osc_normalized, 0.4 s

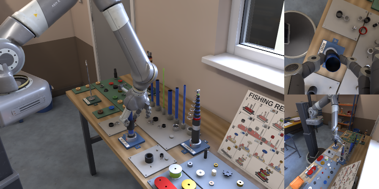R 462 -162 114, 2 35 -94, 100 0 2, 28, tips 0 -26 174, 30 106 171, 0 25 177, -30 97 176. Base. Camera -266 -850 763, 68 57 -46, 63 -78 -4

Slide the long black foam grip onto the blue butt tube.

[0.001, -0.001, -0.089, 0.000, 0.000, 0.000, 0.84, 0.000, 0.000, 0.000, 0.000, 0.000, 0.000, 0.000, 0.000, 0.000, 0.000, 0.000, 0.000, 0.000, 0.000, 0.000]
